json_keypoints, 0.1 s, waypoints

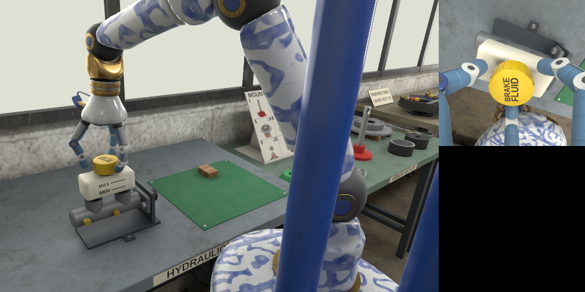R 399 330 1000, -3 8 -100, 6 -99 -8, 66, tips 0 -40 147, 36 21 147, -36 20 147. Camera -314 388 1315, 84 -39 -37, -40 -91 5
{"arm": {"points": [403.0, 321.3, 1119.6, 396.7, 373.3, 1003.4, 402.3, 287.5, 996.7], "thumb": [0.0, -40.5, 146.7], "index": [36.0, 20.9, 146.9], "middle": [-35.9, 20.4, 146.8]}}

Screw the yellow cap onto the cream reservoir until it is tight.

{"arm": {"points": [402.4, 321.2, 1119.3, 374.8, 366.9, 1003.5, 422.3, 294.9, 996.1], "thumb": [0.0, -40.4, 146.8], "index": [35.8, 20.9, 147.0], "middle": [-35.7, 20.2, 146.8]}}
